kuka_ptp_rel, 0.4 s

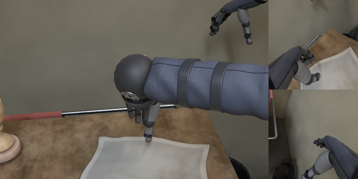R joints 24 -6 -55 108 -15 -105 50, 434 79 922, 0 0 -100, 100 0 0, 96, tips 15 -12 123, 21 106 124, 4 106 125, -13 107 122, -28 104 102. L joints -9 64 7 80 101 -70 -75, 411 509 855, 0 0 -100, -58 82 0, 39, tips 15 -20 124, 21 -74 125, 4 -74 125, -12 -75 122, -28 -77 109. Torso joints 743. Camera 82 928 1302, 56 -63 -54, -76 -65 -3

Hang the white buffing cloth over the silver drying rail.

R: PTP_REL {A1 -0.03, A2 0.05, A3 0.00, A4 0.11, A5 0.00, A6 -0.03, A7 0.00}
L: PTP_REL {A1 2.17, A2 -3.05, A3 -2.88, A4 -3.52, A5 -1.75, A6 1.08, A7 -3.23}
L: GRIP(39.5)
